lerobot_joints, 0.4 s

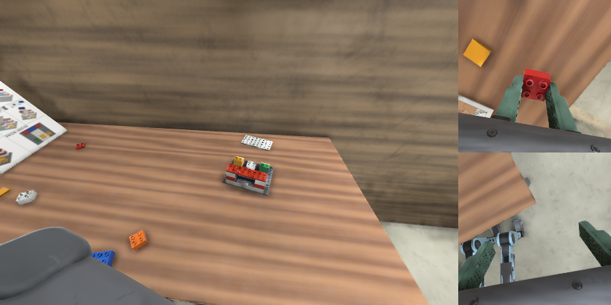R joints 134 78 -75 131 -72 107 -125, 362 -350 202, 1 0 -100, 0 -100 0, 110. L joints 121 118 -90 74 -88 88 -102, 154 793 72, 1 -1 -100, -85 -53 0, 30. Torso joints 309. Base. Head 21 42. Camera 222 30 456, 69 27 -67, 36 -93 0
{"right_j1.pos": 134.3, "right_j2.pos": 78.3, "right_j3.pos": -75.4, "right_j4.pos": 130.6, "right_j5.pos": -71.7, "right_j6.pos": 107.4, "right_j7.pos": -124.7, "right_grip.pos": 100, "left_j1.pos": 121.2, "left_j2.pos": 117.7, "left_j3.pos": -90.0, "left_j4.pos": 73.9, "left_j5.pos": -87.9, "left_j6.pos": 88.3, "left_j7.pos": -102.0, "left_grip.pos": 27, "t1.pos": 309.2, "forward.pos": 0.0, "left.pos": 0.0, "turn_left.pos": 0.0, "pan.pos": 21.1, "tilt.pos": 42.0}

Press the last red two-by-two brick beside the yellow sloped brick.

{"right_j1.pos": 134.3, "right_j2.pos": 78.3, "right_j3.pos": -75.4, "right_j4.pos": 130.7, "right_j5.pos": -71.8, "right_j6.pos": 107.4, "right_j7.pos": -124.6, "right_grip.pos": 100, "left_j1.pos": 119.5, "left_j2.pos": 119.1, "left_j3.pos": -82.2, "left_j4.pos": 90.4, "left_j5.pos": -87.3, "left_j6.pos": 94.6, "left_j7.pos": -90.3, "left_grip.pos": 0, "t1.pos": 309.0, "forward.pos": 0.0, "left.pos": 0.1, "turn_left.pos": 0.0, "pan.pos": 21.0, "tilt.pos": 42.0}
